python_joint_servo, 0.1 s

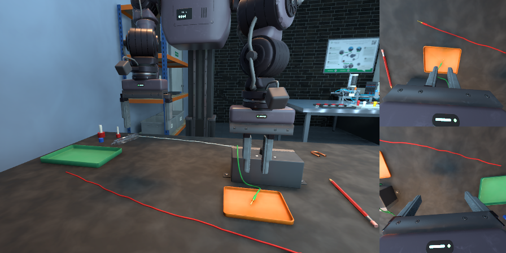R joints 9 -3 -23 92 3 -102 20, 469 -62 146, 0 0 -100, 0 -100 0, 110. L joints 76 25 -112 57 -60 3 127, 565 216 93, 0 0 -100, 1 -100 0, 24. Torso joints 944. Base. Camera 936 159 259, -95 -20 -23, -21 98 0
right.servo_j([0.160, -0.055, -0.406, 1.609, 0.060, -1.777, 0.350])
right.gripper.move(0.110)
left.servo_j([1.327, 0.428, -1.949, 0.999, -1.044, 0.051, 2.209])
left.gripper.move(0.024)
torso.move(0.944)
base.move(0.000, 0.000, 0.000)

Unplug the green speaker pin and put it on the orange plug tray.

right.servo_j([0.161, -0.055, -0.406, 1.609, 0.060, -1.777, 0.350])
left.servo_j([1.375, 0.467, -1.923, 1.071, -1.102, 0.045, 2.226])
left.gripper.move(0.057)
